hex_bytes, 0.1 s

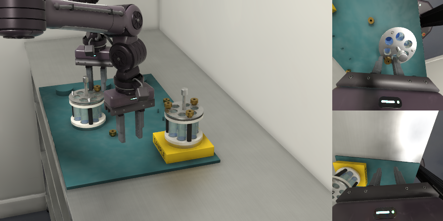R -86 617 1118, 0 100 0, -88 0 -48, 35. L -205 632 1447, 0 100 0, -99 0 13, 27. Base. Camera 748, 0 44 90, 100 0 0

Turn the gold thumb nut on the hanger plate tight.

800800800800800800AED8008017FB7FE802555C06800800800
